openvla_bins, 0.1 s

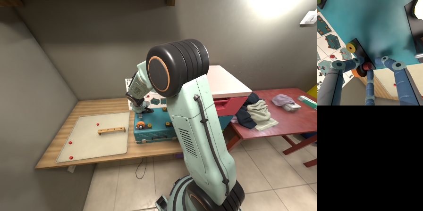R -128 47 765, -4 42 91, -81 52 -27, 30, tips 0 -25 147, 19 11 146, -20 12 147. Base. Camera 757, 0 -72 -69

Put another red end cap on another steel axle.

128 124 122 128 128 128 55 128 128 128 128 128 128 128 128 128 128 128 128
